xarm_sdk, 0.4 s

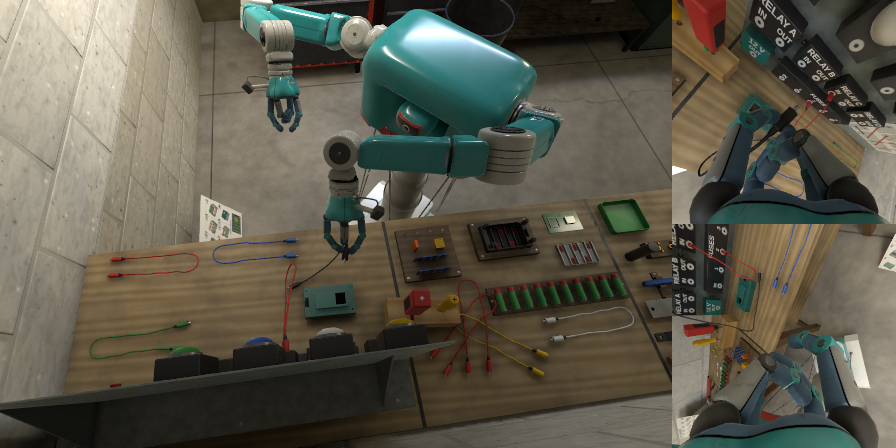R 400 -241 1129, 46 44 -78, -78 -22 -58, 0, tips 0 22 80, 15 0 123, 0 -7 98, -15 0 123. L 578 100 1158, 50 44 -74, 56 48 67, 0, tips 0 -22 80, 15 0 125, 0 7 98, -6 0 120. Base. Camera 797 249 1860, -33 -26 -91, -64 77 1
right.set_servo_cartesian([399.5, -241.3, 1129.1, -143.2, 14.2, -64.3])
right.set_gripper_position(0)
right.move_thumb(0.0, 22.2, 80.0)
right.move_index(15.2, 0.0, 122.8)
right.move_middle(0.0, -7.2, 98.4)
right.move_ring(-14.8, 0.0, 123.0)
left.set_servo_cartesian([577.5, 100.2, 1157.5, 138.0, -0.2, 130.9])
left.set_gripper_position(0)
left.move_thumb(0.0, -22.0, 79.8)
left.move_index(15.3, 0.0, 124.6)
left.move_middle(0.0, 7.4, 98.0)
left.move_ring(-5.7, 0.0, 120.2)
base.move(0.0, 0.0, 0.0)

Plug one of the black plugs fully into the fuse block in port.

right.set_servo_cartesian([399.6, -241.3, 1129.1, -143.2, 14.2, -64.3])
right.move_thumb(0.0, 23.6, 85.4)
right.move_index(15.3, 0.0, 122.4)
right.move_middle(0.0, -17.3, 87.3)
right.move_ring(-14.7, 0.0, 123.0)
left.set_servo_cartesian([558.7, 107.4, 1208.5, 133.5, 0.1, 128.0])
left.move_thumb(0.0, -23.4, 85.1)
left.move_index(0.8, 0.0, 118.0)
left.move_middle(0.0, 16.4, 87.2)
left.move_ring(8.7, 0.0, 110.5)
